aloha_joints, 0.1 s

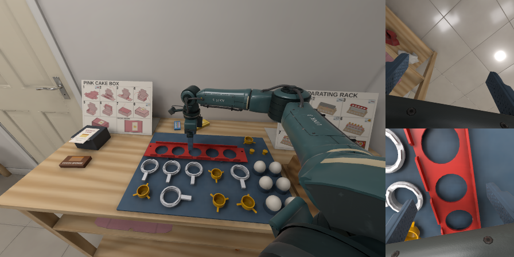R joints 90 47 -96 82 -89 84 -20, 531 -290 99, -1 0 -100, 82 -57 -1, 99. L joints 45 103 -38 113 102 -94 15, 314 474 207, 0 0 -100, 0 100 0, 110. Torso joints 385. Base. Head -31 35. Camera 105 -45 510, 70 -41 -58, -51 -86 0
[0.788, 1.797, -0.659, 1.980, 1.773, -1.636, 0.265, 1.00, 1.571, 0.826, -1.677, 1.430, -1.550, 1.469, -0.358, 0.90, 0.385, 0.000, 0.000, 0.000, -0.533, 0.619]

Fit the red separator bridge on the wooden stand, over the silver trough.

[0.788, 1.796, -0.658, 1.980, 1.773, -1.637, 0.265, 1.00, 1.535, 0.820, -1.685, 1.420, -1.568, 1.432, -0.355, 0.90, 0.385, 0.000, 0.000, 0.000, -0.533, 0.619]
